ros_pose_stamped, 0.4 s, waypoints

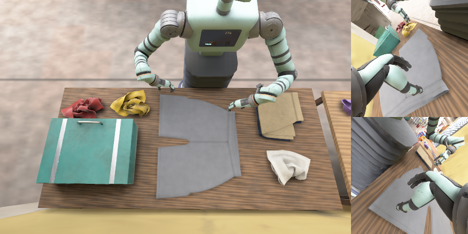R 258 -277 142, 0 0 -100, 5 100 0, 56, tips 12 5 105, 18 74 105, 3 74 105. L 379 119 151, 0 0 -100, -9 100 0, 56, tips 12 -5 105, 18 -74 105, 4 -74 105. Base. Camera 777 -206 1135, -33 -1 -94, -1 100 -1
right_pose: {position: {x: 0.2577, y: -0.2773, z: 0.1421}, orientation: {x: 0.026, y: 1.000, z: 0.000, w: 0.002}}
right_gripper: {position: 0.0563}
right_thumb: {thumb_x: 0.0121, thumb_y: 0.0049, thumb_z: 0.1047}
right_index: {index_x: 0.0178, index_y: 0.0738, index_z: 0.1051}
right_middle: {middle_x: 0.0035, middle_y: 0.0739, middle_z: 0.1053}
left_pose: {position: {x: 0.3788, y: 0.1190, z: 0.1507}, orientation: {x: -0.046, y: 0.999, z: -0.002, w: 0.001}}
left_gripper: {position: 0.0564}
left_thumb: {thumb_x: 0.0123, thumb_y: -0.0049, thumb_z: 0.1047}
left_index: {index_x: 0.0177, index_y: -0.0738, index_z: 0.1051}
left_middle: {middle_x: 0.0036, middle_y: -0.0738, middle_z: 0.1053}
base: {forward: 0.0000, left: 0.0000, turn_left: 0.000}

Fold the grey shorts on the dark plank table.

right_pose: {position: {x: 0.2504, y: -0.2793, z: 0.1412}, orientation: {x: 0.003, y: 1.000, z: 0.001, w: 0.001}}
right_gripper: {position: 0.0568}
right_thumb: {thumb_x: 0.0123, thumb_y: 0.0045, thumb_z: 0.1047}
right_index: {index_x: 0.0177, index_y: 0.0738, index_z: 0.1051}
right_middle: {middle_x: 0.0035, middle_y: 0.0742, middle_z: 0.1053}
left_pose: {position: {x: 0.3653, y: 0.1121, z: 0.1432}, orientation: {x: -0.003, y: 1.000, z: -0.001, w: -0.001}}
left_gripper: {position: 0.0568}
left_thumb: {thumb_x: 0.0124, thumb_y: -0.0045, thumb_z: 0.1047}
left_index: {index_x: 0.0177, index_y: -0.0739, index_z: 0.1051}
left_middle: {middle_x: 0.0036, middle_y: -0.0742, middle_z: 0.1053}
